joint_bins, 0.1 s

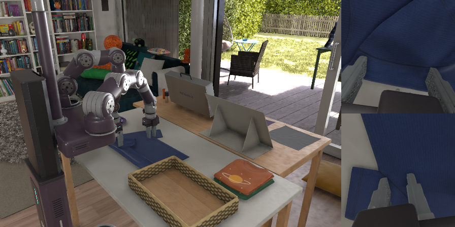R joints -31 72 12 56 0 40 121, 501 78 826, 0 0 -100, -100 -1 0, 28. L joints -13 42 36 118 0 -15 18, 286 139 831, -1 0 -100, 8 -100 0, 93. Torso joints 784. Base. Camera -378 -1197 1602, 58 72 -38, 78 -63 0

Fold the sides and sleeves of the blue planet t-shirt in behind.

130 119 130 136 128 127 126 76 127 120 125 134 136 134 118 235 128 128 128 128
